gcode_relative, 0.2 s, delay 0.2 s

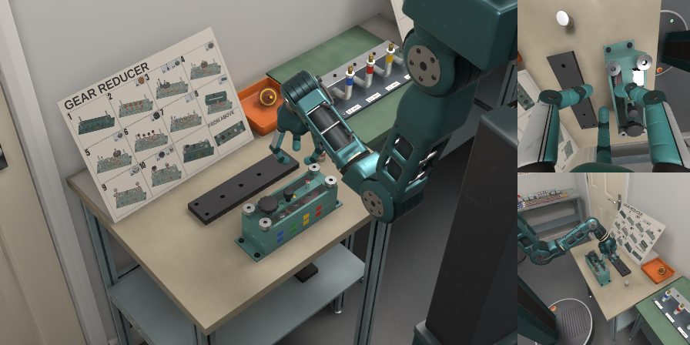R 453 -5 137, 0 1 -100, -84 55 1, 38, tips 0 -28 152, 23 13 152, -23 14 152. Base. Camera -499 666 1243, 61 -36 -71, -53 -85 -1

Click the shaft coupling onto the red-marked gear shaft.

G91 G1 X19.7 Y-34.8 Z-26.7 A0.0 B0.0 C-1.6 S39.9
